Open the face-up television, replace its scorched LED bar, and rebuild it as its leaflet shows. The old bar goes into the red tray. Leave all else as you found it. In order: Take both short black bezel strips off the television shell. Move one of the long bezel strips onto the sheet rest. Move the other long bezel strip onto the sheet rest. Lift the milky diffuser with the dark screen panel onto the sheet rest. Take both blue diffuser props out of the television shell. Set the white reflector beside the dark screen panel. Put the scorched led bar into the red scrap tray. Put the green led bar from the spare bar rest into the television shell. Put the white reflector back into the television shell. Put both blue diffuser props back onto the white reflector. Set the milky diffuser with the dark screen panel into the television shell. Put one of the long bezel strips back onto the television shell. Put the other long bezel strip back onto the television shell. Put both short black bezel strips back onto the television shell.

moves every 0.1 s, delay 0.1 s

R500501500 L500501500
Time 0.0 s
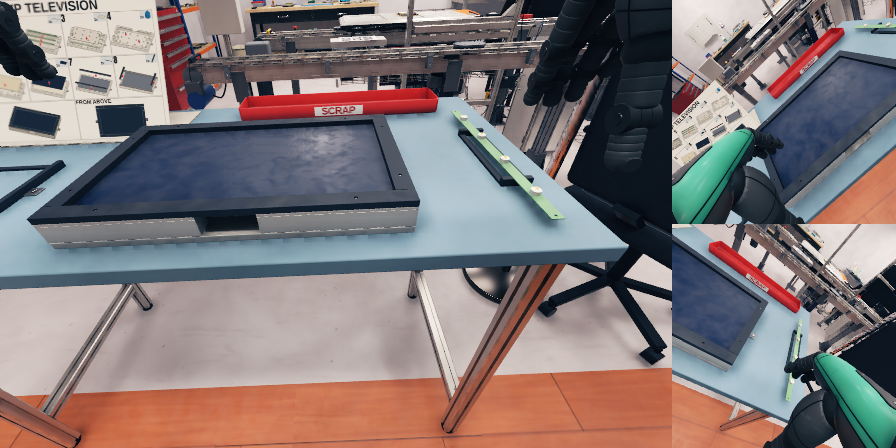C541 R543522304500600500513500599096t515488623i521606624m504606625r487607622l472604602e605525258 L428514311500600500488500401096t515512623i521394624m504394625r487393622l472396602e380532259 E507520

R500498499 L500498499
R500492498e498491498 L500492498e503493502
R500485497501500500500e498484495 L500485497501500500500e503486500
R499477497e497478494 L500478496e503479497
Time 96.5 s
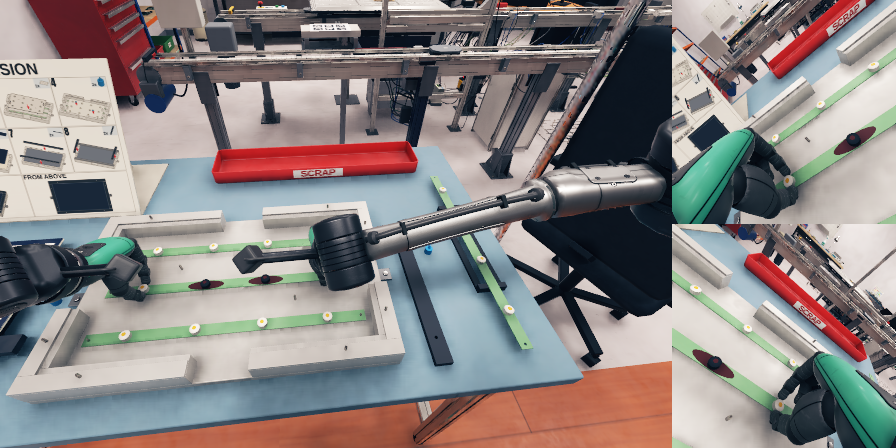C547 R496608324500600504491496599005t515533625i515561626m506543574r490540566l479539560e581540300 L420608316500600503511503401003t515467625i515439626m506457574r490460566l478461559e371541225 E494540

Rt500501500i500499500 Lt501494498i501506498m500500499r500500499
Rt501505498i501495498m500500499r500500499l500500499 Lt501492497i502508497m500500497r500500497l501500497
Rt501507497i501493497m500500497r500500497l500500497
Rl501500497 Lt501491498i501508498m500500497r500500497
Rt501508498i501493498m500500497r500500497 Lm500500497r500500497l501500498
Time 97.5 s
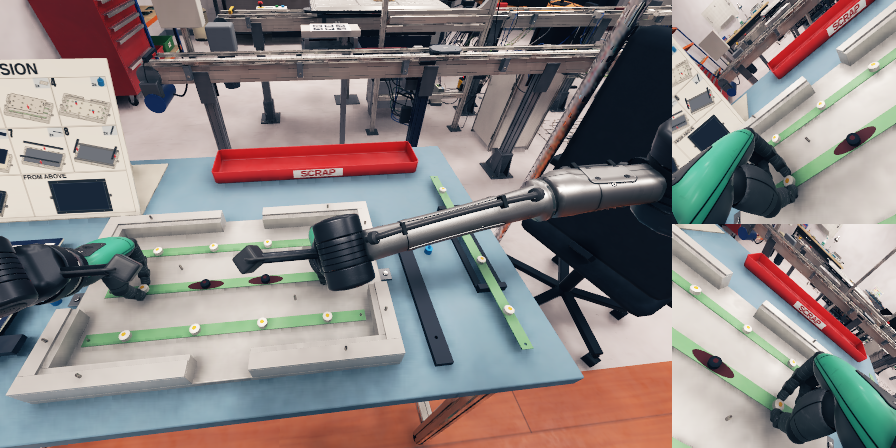C547 R496608324500600504491496599003t515534624i516560625m507544568r490540561l479540555e581539300 L420608316500600503511503401002t515466625i516440626m506456568r490460560l479461554e371541224 E494540

R500488500 L500488500
R500478500m500501498r500501499l500501499 L500478500m500499498r500499499l500499499
R501470502 L501471502
R505471516501500500500e509482496 L505471516501500500500
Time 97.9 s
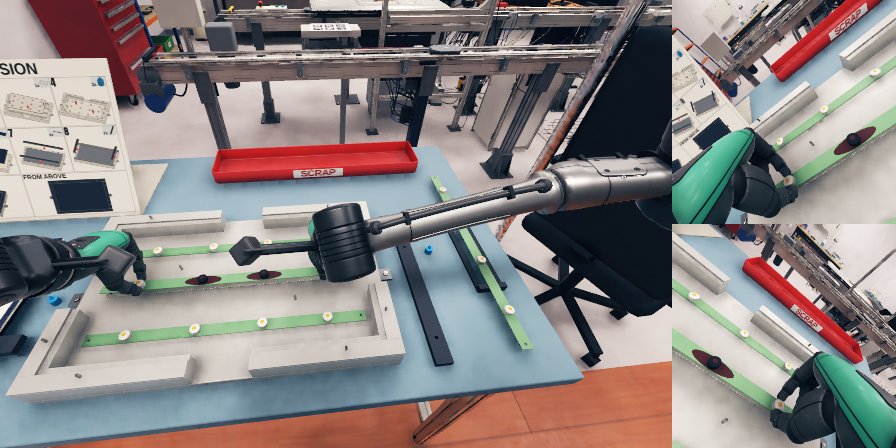C547 R496603324500600504491496599003t515534624i516560625m507544566r491540559l479540553e582537300 L420603316500600503511503401002t515466625i516440626m506456565r490459559l479460553e371540223 E494540

R510479532502500500500m500500499r499501499l500501499e510485495 L510478533502500500500r499499499
R513489546503500500500e512492494 L514489546503500500500e506512544
R515497552503500501500e510498495 L516497552503500500500
R516500554504500501500e508500496 L516499553504500501500
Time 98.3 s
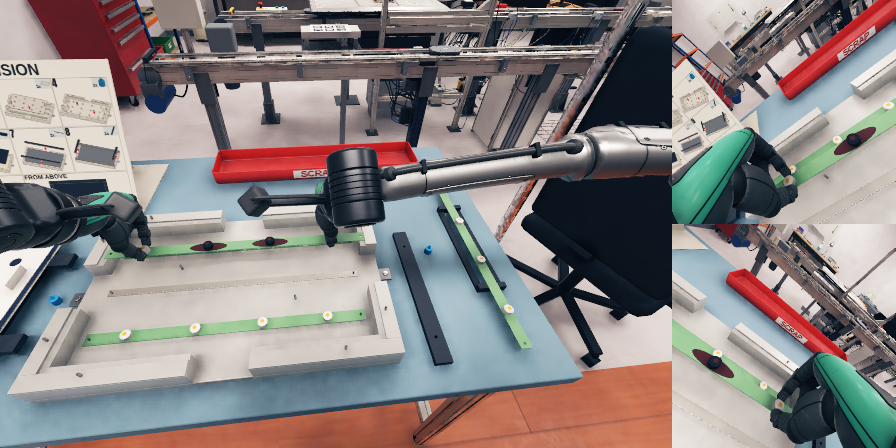C547 R499593336500600506491494599003t515534624i516560625m507545565r490541558l478541552e586532298 L423594328500600506511506401003t515466625i516440626m506455564r490458558l478459552e373542234 E494540

R516502552504500501500e504501498 L516501552504500501500
R516502551504500500500e500502500 L516501552505500501500
R516501552504500500500e498502501 L516501553505500500500
R516501553504500501500e496502502 L516501553505500500500
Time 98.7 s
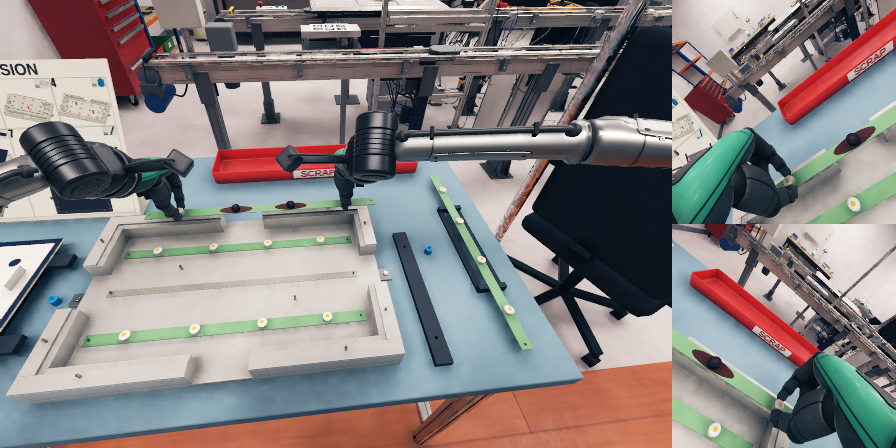C547 R506593358499599511491489599003t515534624i516560625m507545564r490541558l478542552e588533297 L429594350499599510511510401003t515466625i516440626m506455564r490458557l478459552e380547253 E494540

R515502553504500501500e492502504 L516502553505500501500
R515501552505500501500 L515501553505499501500
R515502552505500501500 L515501552505499501500
R515502552504500501500 L516501552505500501500
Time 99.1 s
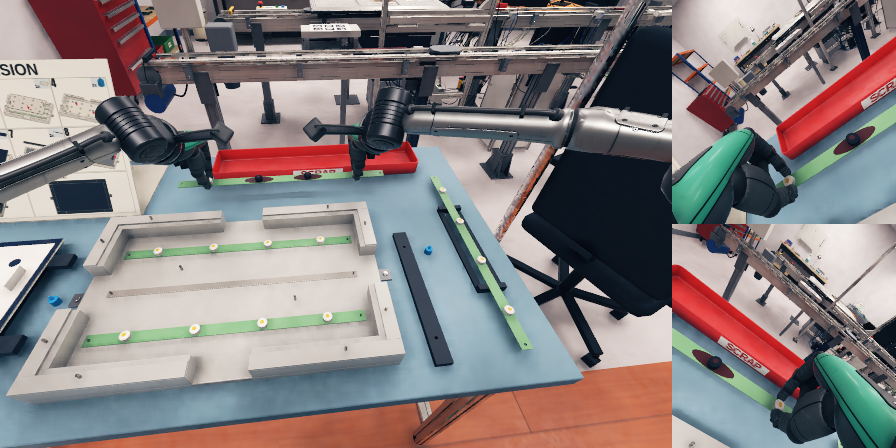C547 R513593380499599516491484598003t515534624i516560625m507545564r490541558l478542552e584534299 L436594372498599516511516402003t515466625i516440626m506455564r490458557l478459552e392550269 E494540

R516502553504500500500 L516501553505500500500
R515502553505500500500e473505508 L516502553505500500500
R514505550505500500500 L515504551505500501500
R511516539504500501500 L511516539
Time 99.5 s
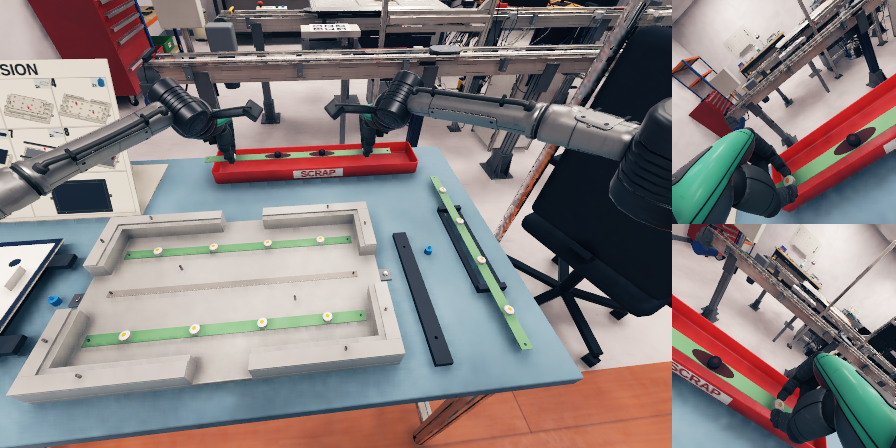C547 R521593405499598521490478597003t515534624i516560625m507545564r490541558l478542552e572539303 L443594397498598521510521403003t515466625i516440626m506455564r490458557l478459552e415551286 E494540

R507528525 L507527525
R503529512502500500500 L503529512502499500500
R499523504 L500523504
R498518500 L499518500
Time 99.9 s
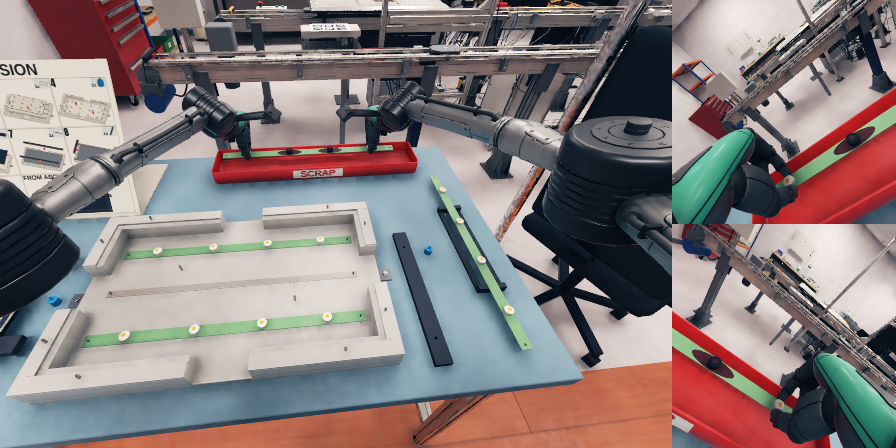C547 R524601414498597523490476597003t515534624i516560625m507545564r490541558l478542552e564545304 L446602406497597523511523403003t515466625i516440626m506455564r490458557l478459552e426553289 E494540

R499515499 L499515500t501493498i501507498
R500514499 L500514500t501494498i501506498m500500501r500500501
R500513499 L500513500501500501500t501495498i501505498m500501502l501500501
R500508500 L500508500m500501503r500500502l501501502
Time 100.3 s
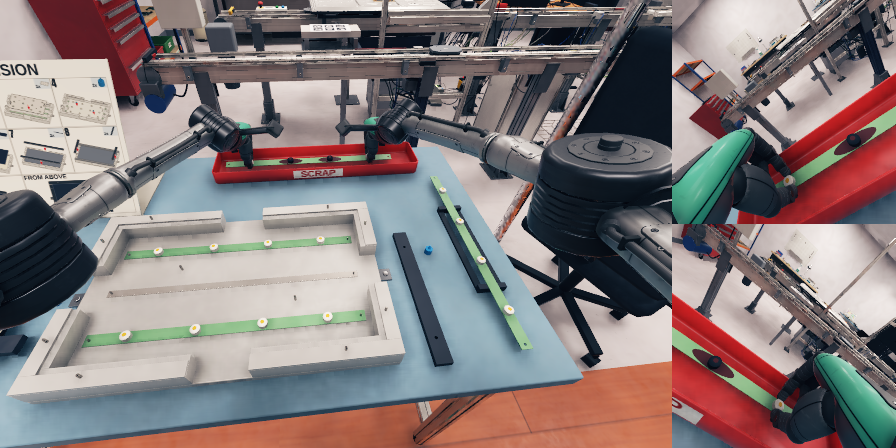C547 R524608414498597524490476596003t515534624i516560625m507545564r490541558l478542552e562548304 L445608406497597524511524404003t515466625i516440626m507455564r490458558l478459552e429556290 E494540

hold
hold
hold
Rt501505499i501494499r500501500 Lt500496499i500504499
R501501499t500502500i500498500 L500501500t500499500i500501500
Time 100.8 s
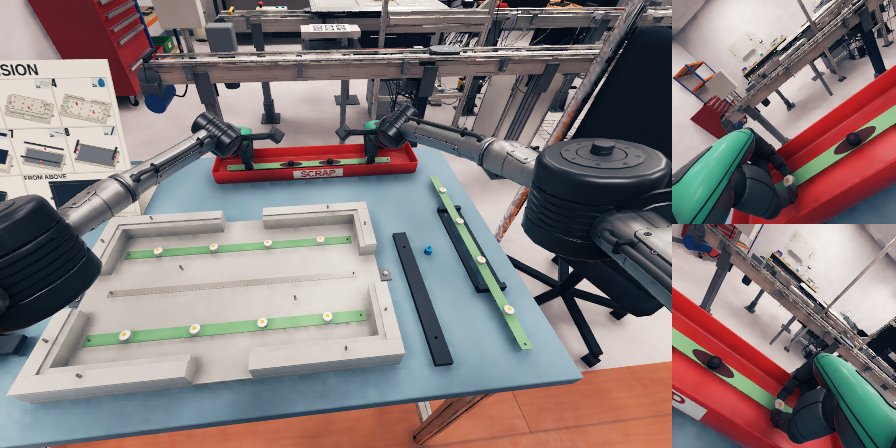C547 R524609414498597524490475596003t515534624i516560625m507545564r490541558l478542552e561549304 L445610406496597525511525404003t515466624i516440625m507456567r490458560l479460554e429556289 E494540

Rt500499500i500501500r500499500 Lt500501500i500499500
Rt500498500r500499500 Lt500502500i500499500
Rt500497500i500501499 L500500500t500503500i500498500
R500500500t500497500i500502499 Lt500503500i500498500
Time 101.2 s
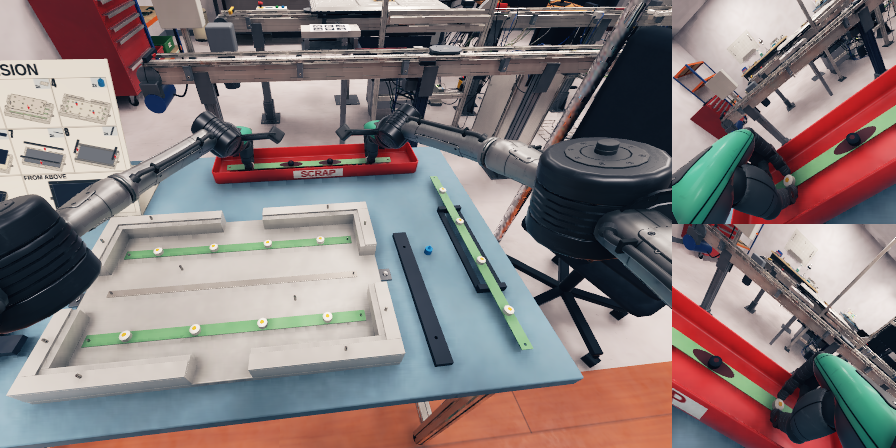C547 R524609414498597524490475596005t515534624i515562626m507545564r490541558l478542552e562549304 L445610406496597525511525404004t515467624i516438626m507456567r490458560l479460554e429556289 E494540

Rt500495500i500504500 Lt500504500i500497500
R500500500t500495500 L501500500t500503500m500500502r500500502l500500502
hold
L500500500m500500502
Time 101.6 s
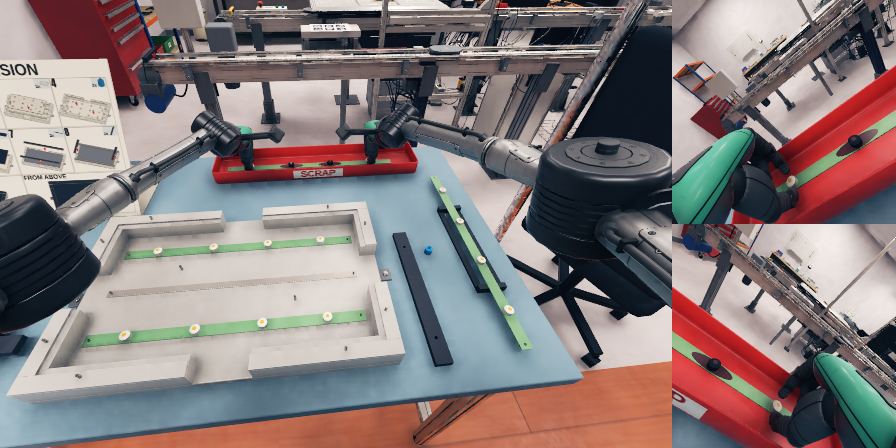C547 R524609414498597524490476596011t515529624i516565626m507545564r490541558l478542552e562549304 L446610406496597525511525404010t515471624i516435626m507456568r490458561l479460555e429556289 E494540

Lm500500502r500500502l500500502
Lm500500502r500500502
R500498500 L500498500m500500502r500500502l500500502
R500487500 L500487500m500500502r500500502
R500473498500501500500t500498500i499503500m500500502r500500502l500499501e511481501 L500474499t500502500i499498500m500500502l500500501e488486501
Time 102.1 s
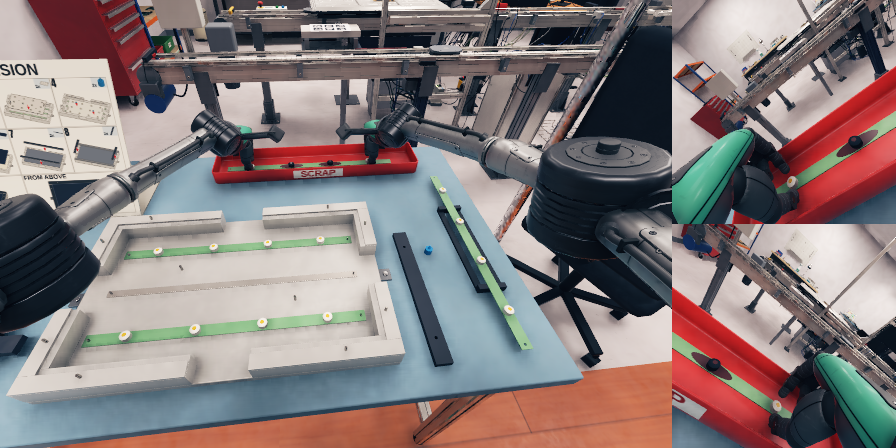C547 R524608414498597524490476596012t515528624i516565626m507545564r490541558l478542552e563548304 L445609406496597525511525404011t515471624i516435626m507457571r490458564l478460558e428556289 E494540

R496463490499503500500t500497500m500501504r500498503e518474501 L498465497499503500500t500503500i499497500m500500502r500501501e482482499
R490463479498505500500m500499507r500499506l501498504e522472498 L494464493498506500500t500503500m500500502r500501501
R483477466497509501500m500500504l501498504 L490477489497509500500l501501501
R478491457497512501500r500500503l501498503 L487490486497512501500r500501501
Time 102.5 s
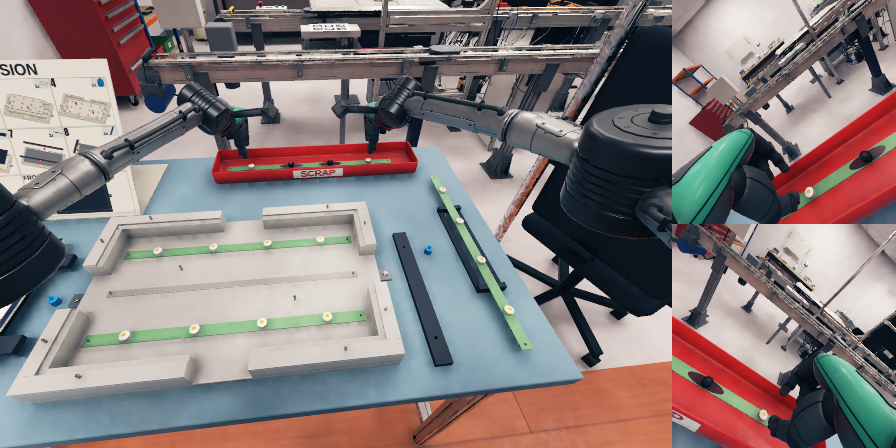C547 R521594409499597523496477597016t515525624i515569626m507544569r490539562l479540555e571538303 L444595404497597524506524403015t515474624i515432626m507457574r490459565l478460558e419550288 E494540

R475501452496513501500m499500502r500500502l500499503 L485501485496514501500
R474501451496514501500r500500502 L485501485496514501500
R475501451495514501500e496491501 L485501485496514500500
R474501450495514501500m500500502r500501501l500501501e491491502 L485501484496514500500
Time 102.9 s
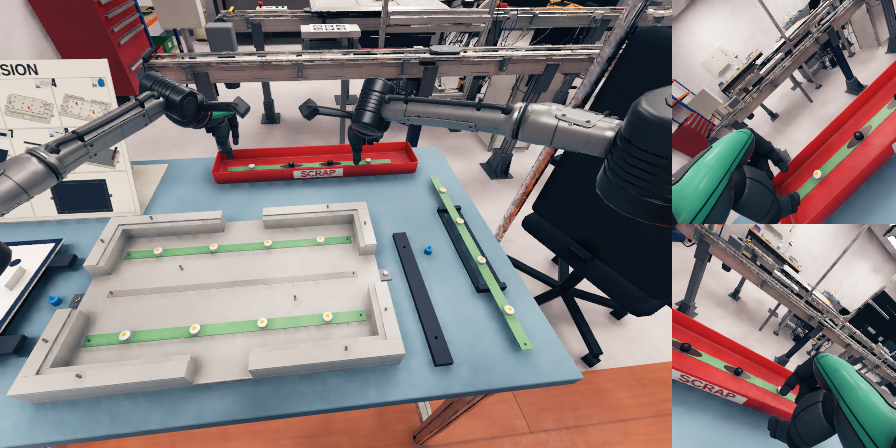C547 R511593389501598519515481597017t515525624i515569626m506544572r490540565l479538558e573535303 L438594398499598519487519403015t515474624i515432626m507457574r490460566l479461559e410550284 E494540

R474501450495514501500m500500502l500501501e487494503 L486501484496514500500
R474502450495514500500e484497503 L486501485496514501500
R475502451495514500500e479498504 L486501485496514501500
R475502451495514501500m500500501e477500504 L486501485496514501500
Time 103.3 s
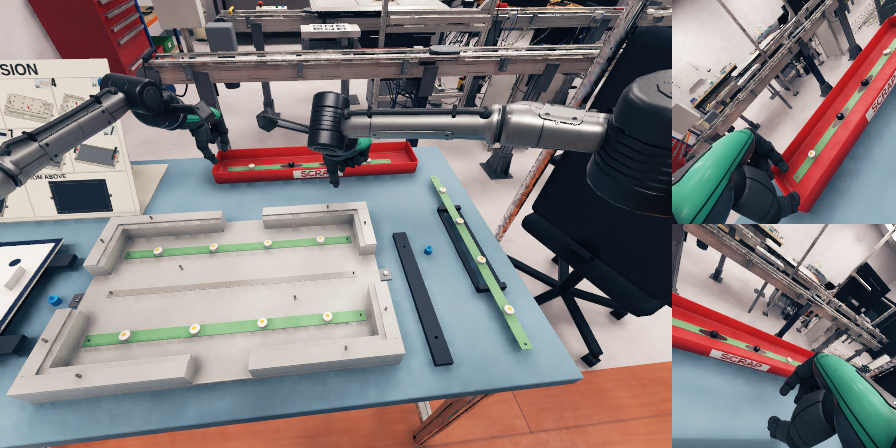C547 R501593369503599513534486593016t515525624i515569626m506544573r490540566l478539559e567534304 L432594392502599513467513406015t515474624i515432626m507457574r490460566l479461559e405551281 E494540

R474502451496514501500e476502503 L485501484496514501500
R474501451496514501500e472503503 L485500485496514501500
R475501451495514501500e472504502 L485500485497513501500
R476502453495513500500e471505501 L487502486497513500500
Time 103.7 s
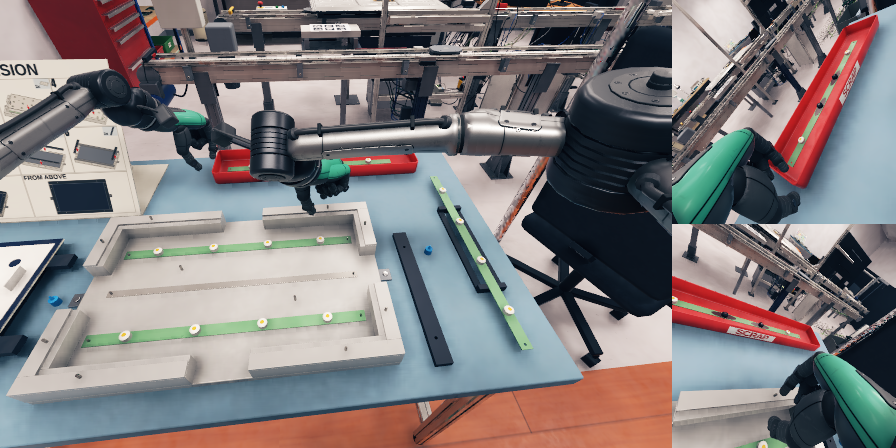C547 R492593351503600509550491586016t515525624i515569626m506543574r490540566l478539559e560535305 L427594386502600508452508413015t515474624i515432626m507457574r490460566l479461559e403551279 E494540

R480502461496511500500e474499499 L489501488497511500500
R485502471497508500500e479493499 L492501491497508500500
R492501484e488492499 L496500495
R497502493499502500500
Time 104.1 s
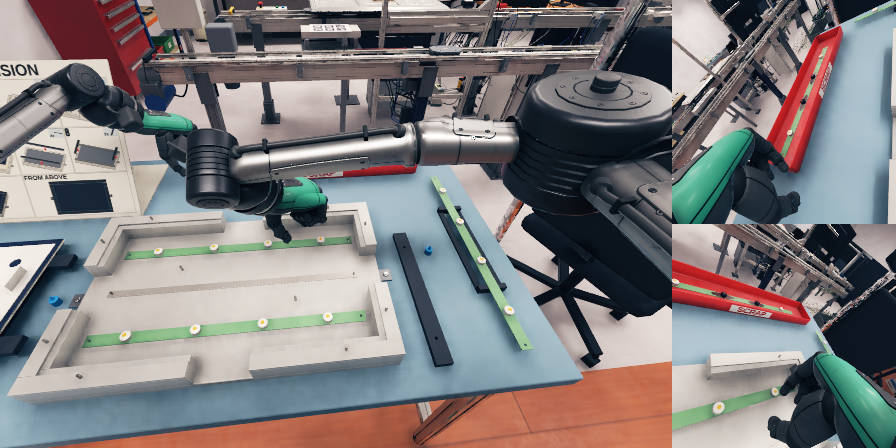C547 R483593334503600504563495577016t515525624i515569626m506543574r490540566l478539559e549534305 L422594380503600504438505422015t515474624i515432626m507457574r490460566l479461559e402551279 E494540

hold
R500502500499500500500
R500501500
hold
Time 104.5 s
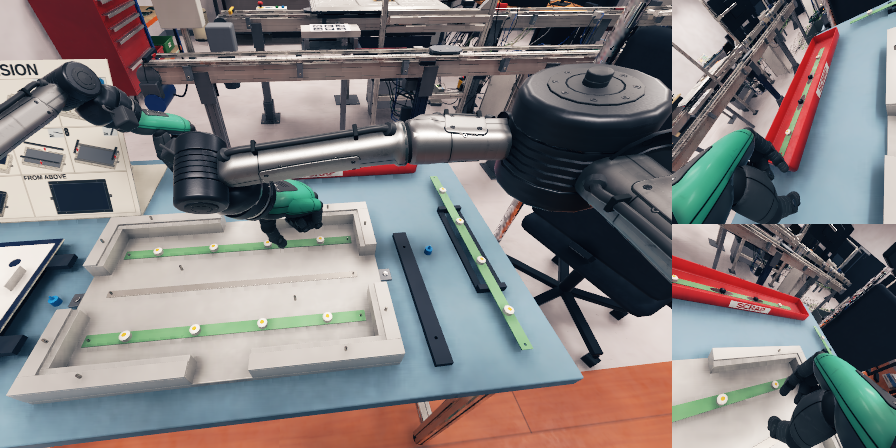C547 R483593333503600503564496577016t515525624i515569626m506543574r490540566l478539559e549534305 L422594380503600503438504422015t515474624i515432626m507457574r490460566l479461559e402550278 E494540

B500500499
B500500494
B499499484
B499499472
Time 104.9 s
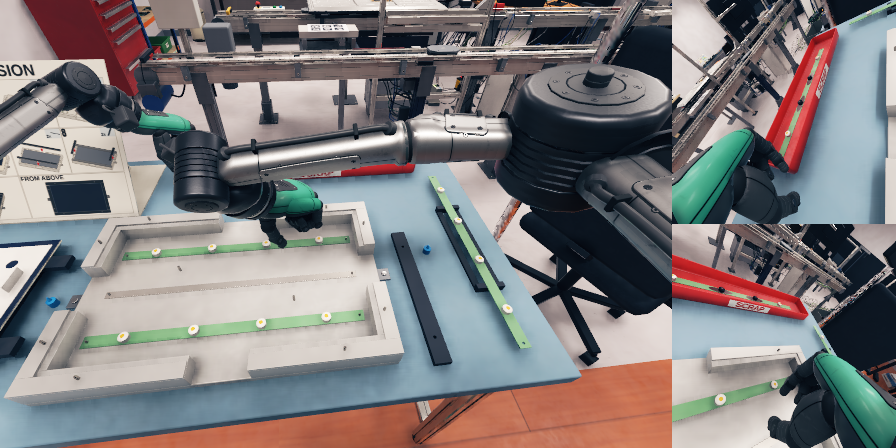C547 R483593333503600503564496577016t515525624i515569626m506543574r490540566l478539559e549534305 L422594380503600503438504422015t515474624i515432626m507457574r490460566l479461559e402550278 E494540

B498499461
B498499450
B497499441
B498499433
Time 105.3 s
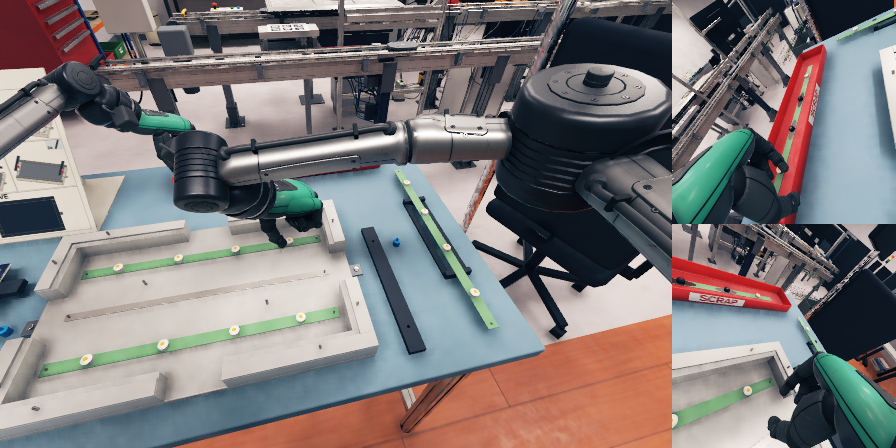C547 R483593333503600503564496577016t515525624i515569626m506543574r490540566l478539559e549534305 L422594380503600503438504422015t515474624i515432626m507457574r490460566l479461559e402550279 E494540

B497499426
B497499422
B496499419
B497498418
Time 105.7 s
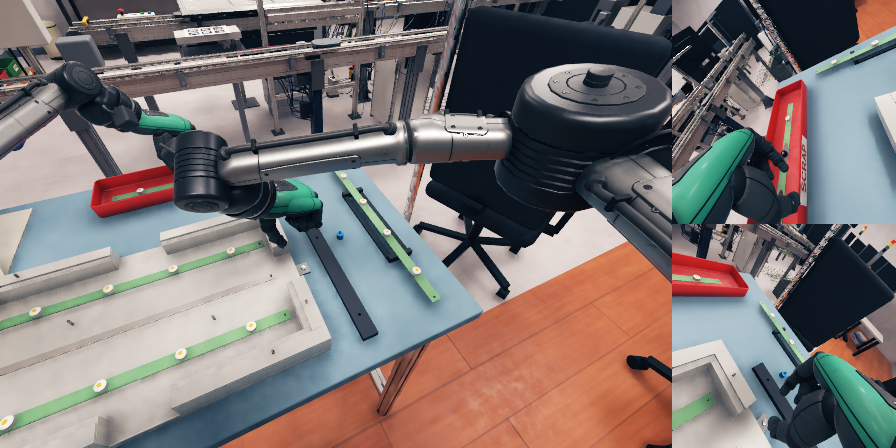C547 R483593333503600503564496577016t515525624i515569626m506543574r490540566l478539559e546534306 L422594380503600503438504422015t515474624i515432626m507457574r490460566l479461559e400550276 E494540

B497498419
B497499423
B497499427
B497499433
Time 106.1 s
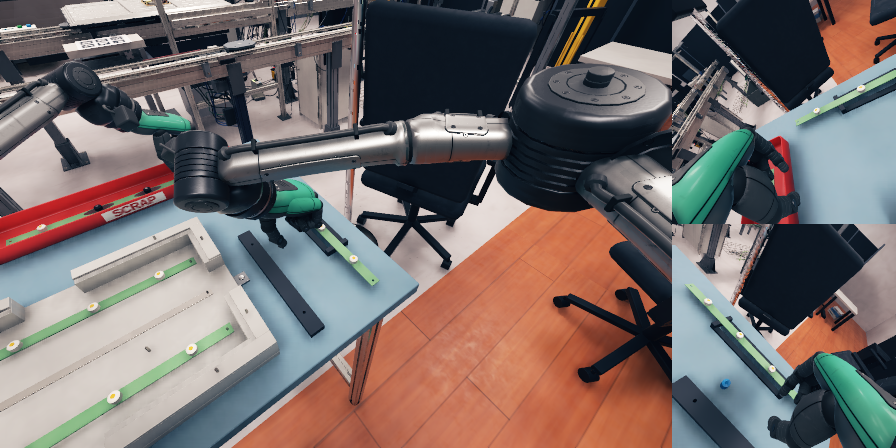C547 R483593333503600503564496577016t515525624i515569626m506543574r490540566l478539559e546534306 L422594380502600503438504422015t515474624i515432626m507457574r490460566l479461559e400550276 E494540

B497499442
B498499451
B499499462
B499499473
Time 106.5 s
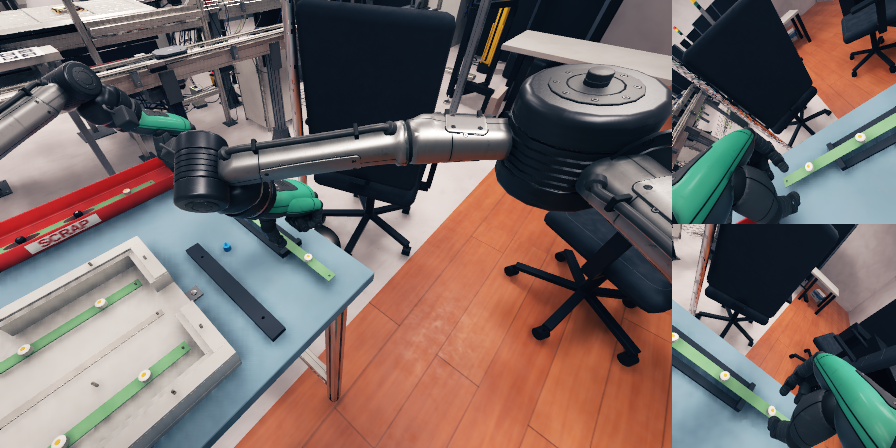C547 R483593333503600503564496577016t515525624i515569626m506543574r490540566l478539559e547534306 L422594380502600503438504422015t515474624i515432626m507457574r490460566l479461559e401550277 E494540

B499500485
hold
hold
hold
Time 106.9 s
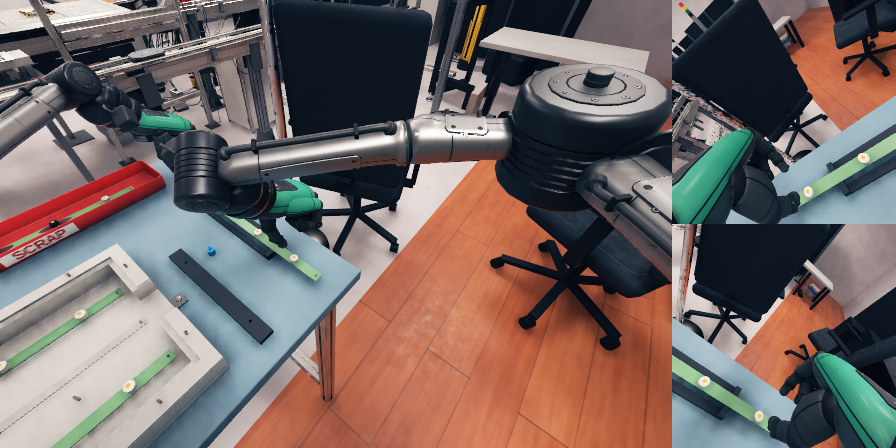C547 R483593333503600503564496577016t515525624i515569626m506543574r490540566l478539559e549534305 L422594380502600503438504422015t515474624i515432626m507457574r490460566l479461559e402550279 E494540

hold
hold
R500508499 L501508499
R500515498 L501515498500500501500
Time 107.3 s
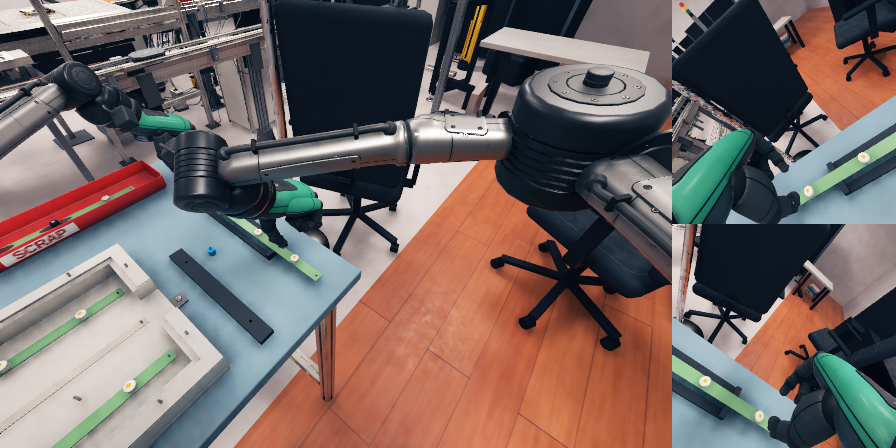C547 R483593333503600503564496577016t515525624i515569626m506543574r490540566l478539559e549534305 L422594380502600503438504422015t515474624i515432626m507457574r490460566l479461559e402550278 E494540

R500520498 L501520499
R500520499 L501520500
R500519500 L500519500
R501516500 L500516500
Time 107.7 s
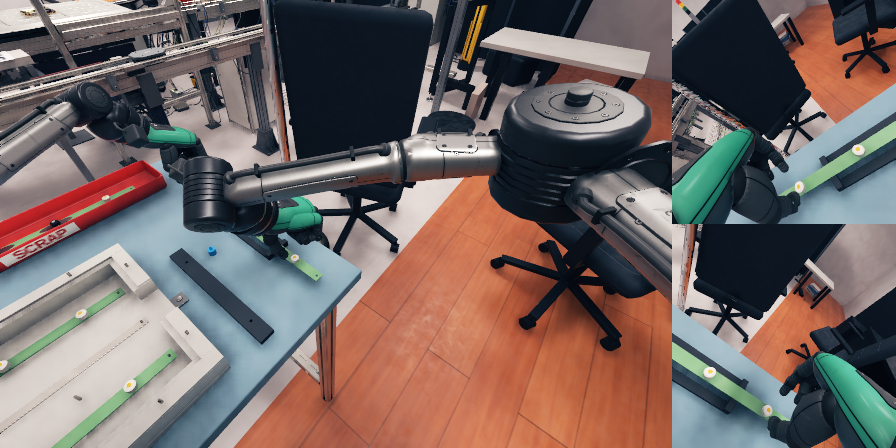C547 R483602333503600503564496577016t515525624i515569626m506543574r490540566l478539559e548539305 L422603380501600503438503422015t515474624i515432626m507457574r490460566l479461559e403554278 E494540

R501511500 L500510500
hold
hold
hold
R499505500 L501505499
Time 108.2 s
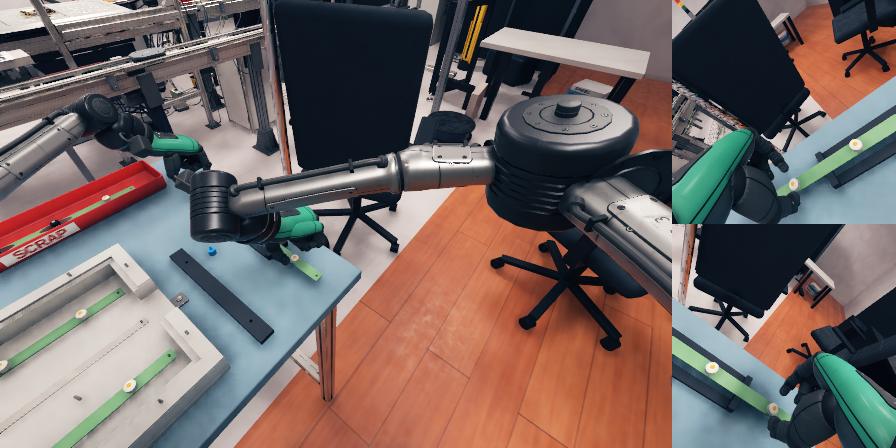C547 R483604333503600503564496577016t515525624i515569626m506543574r490540566l478539559e548540305 L422605380501600503438504422015t515474624i515432626m507457574r490460566l479461559e403555278 E494540

R499509500500500501500 L501510499500501500500
R500511499 L500511500
R501509499 L500509501
R500506500
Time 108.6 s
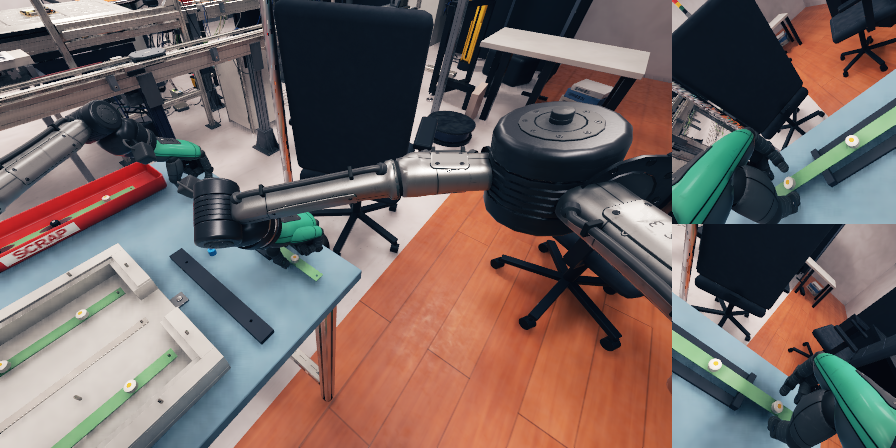C547 R483608333502600503564497577016t515525624i515569626m506543574r490540566l478539559e548542305 L422609380502600503437503422015t515474624i515432626m507457574r490460566l479461559e404556278 E494540

hold
hold
Rt500502500i500495499 Lt500497500i500505499
Rt500504500i500493499 L500501500t500495500i500507500
Rt500504500
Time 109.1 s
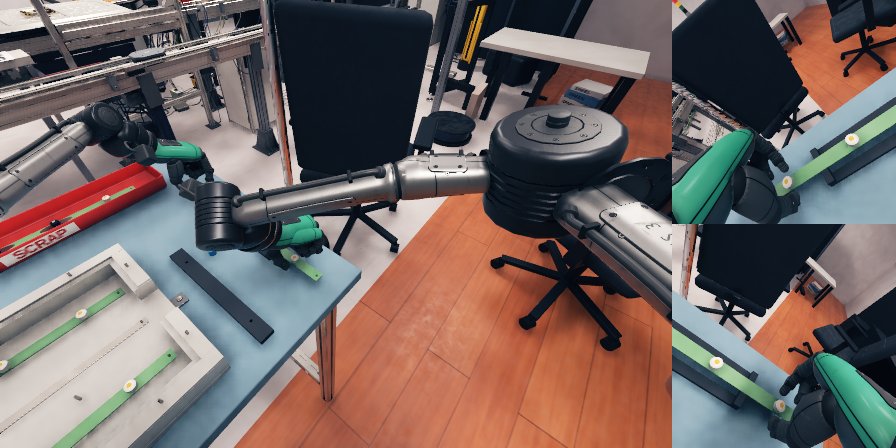C547 R482608333502600503564496577015t515526624i515567625m506543574r490540566l478539559e548542305 L422609380501600503437503422013t515473624i515434625m507457574r490460566l479461559e404556278 E494540

Rt500504500i500496500 Lt500495500i501505500
Rt500504500i500497500 Lt500496500i501507500
Ri500497500 Lt500496500i501507500
Rt500504500i500496500 Lt500496500i500503500
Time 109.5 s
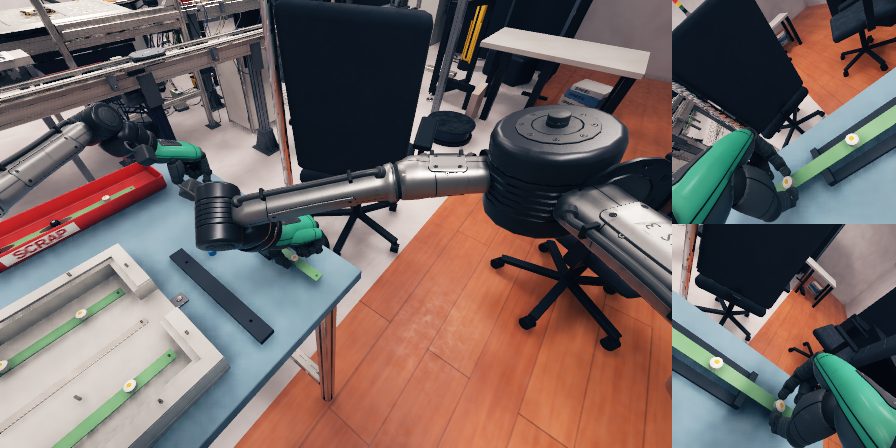C547 R482608333502600503564497577008t515530624i515562625m506544574r490540566l478539559e547542305 L422609380501600503437503422005t515468624i516440626m507457574r490460566l479461559e404556278 E494540

Rt500504500i500496500 Lt501496499i501505498
Rt500504500i500499500 Lt501492497i501508496m500500497r500500497l500500498
Rt500503499i500497499 Ll501500497
Rt501505498i501494498m500500497r500500497l501500498 Lt500491497i501510497m500500497r500500497
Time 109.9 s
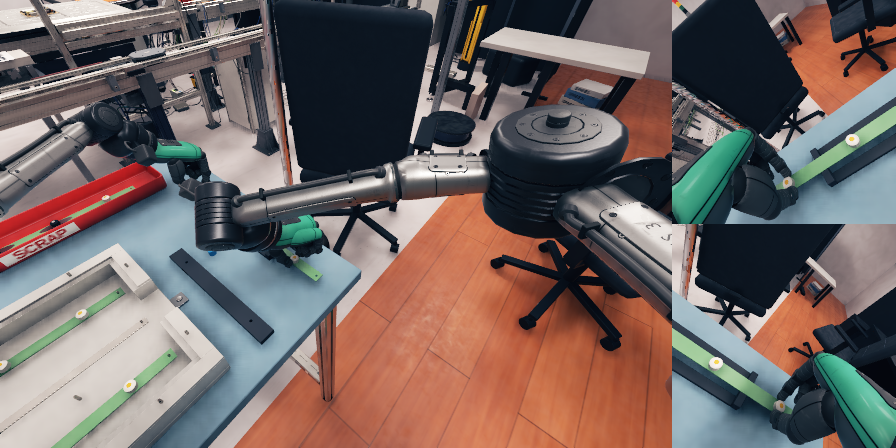C547 R482608333502600503564496577004t515533625i516560626m506544574r490540566l478539559e547542305 L422609380501600503437503422003t515468625i516442626m507457574r490460565l479461559e404556278 E494540

Lt500491498i501509498m500500497r500500497l501499497
Rt500507498i501492498m500500497r500500497l501500497 Lm500500497r500500497
Ri501493498m500500497r500500497 Lm500500497l500500498
Rm500500497l500500498 Lm500500497r500500497l500500498
